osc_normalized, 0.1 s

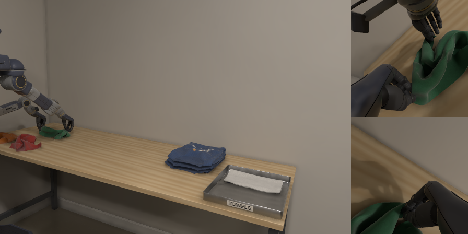R 661 -24 39, 1 -1 -100, 96 -28 1, 0, tips 15 40 125, 22 48 125, 4 51 126, -13 47 122, -28 49 109. L 537 121 54, 0 0 -100, -99 12 0, 0, tips 15 -40 125, 21 -52 126, 4 -51 125, -13 -47 122, -27 -49 110. Base. Camera -1019 -1679 607, 90 40 -19, 42 -91 5

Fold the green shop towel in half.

[0.001, -0.010, 0.011, 0.000, 0.000, 0.000, 1.00, 0.000, 0.000, 0.000, 0.000, 0.000, 0.000, 0.000, 0.000, 0.000, 0.000, 0.000, 0.000, 0.000, 0.000, 0.000, 0.000, 0.000, 0.000, 0.000, 0.000, 0.000, 1.00, 0.000, 0.000, 0.000, 0.000, 0.000, 0.000, 0.000, 0.000, 0.000, 0.000, 0.000, 0.000, 0.000, 0.000, 0.000, 0.000, 0.000, 0.000]
